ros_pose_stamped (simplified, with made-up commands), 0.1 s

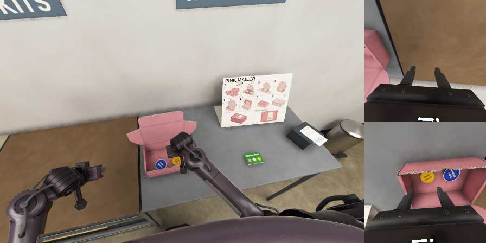R 474 -68 99, 30 1 -95, -3 100 0, 61. L 439 290 149, 50 1 -87, -3 100 0, 50. Base. Head -12 50. Camera 129 -14 772, 62 -13 -77, -20 -98 0
right_pose: {position: {x: 0.4738, y: -0.0675, z: 0.0993}, orientation: {x: -0.013, y: 0.988, z: 0.002, w: 0.151}}
right_gripper: {position: 0.0606}
left_pose: {position: {x: 0.4388, y: 0.2905, z: 0.1492}, orientation: {x: -0.013, y: 0.967, z: 0.004, w: 0.256}}
left_gripper: {position: 0.0496}
base: {forward: 0.0000, left: 0.0000, turn_left: 0.000}
head: {pan: -0.202, tilt: 0.881}

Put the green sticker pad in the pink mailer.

right_pose: {position: {x: 0.4671, y: -0.1098, z: 0.1106}, orientation: {x: -0.013, y: 0.988, z: 0.001, w: 0.151}}
right_gripper: {position: 0.1006}
left_pose: {position: {x: 0.4390, y: 0.2903, z: 0.1492}, orientation: {x: -0.013, y: 0.967, z: 0.004, w: 0.256}}
base: {forward: 0.0000, left: 0.0001, turn_left: 0.000}
